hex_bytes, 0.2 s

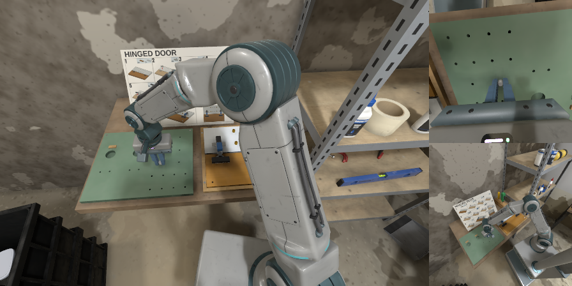R -193 573 391, 0 100 0, -100 0 -8, 11. Base. Camera 587, 0 77 64, 100 0 0

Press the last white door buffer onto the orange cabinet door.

800800800800800800FEE800800800
